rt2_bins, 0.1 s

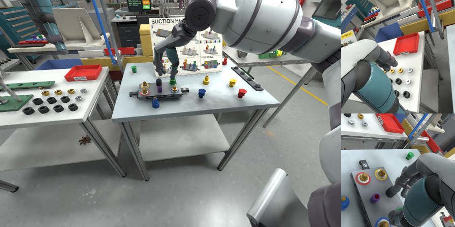R 650 -356 115, 0 -1 -100, 99 15 0, 39, tips 21 28 153, 34 88 155, 9 88 155. L 768 -45 265, 0 0 -100, -100 0 0, 119, tips 22 14 152, 30 -130 154, 6 -130 154. Base. Camera 241 -51 375, 55 -44 -71, -62 -78 0

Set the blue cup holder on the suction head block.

0 125 136 126 129 128 141 169 128 128 128 128 128 128 128 128 128 128 128 128 128 128 128 0 128 128 128 128 128 128 128 128 128 128 128 128
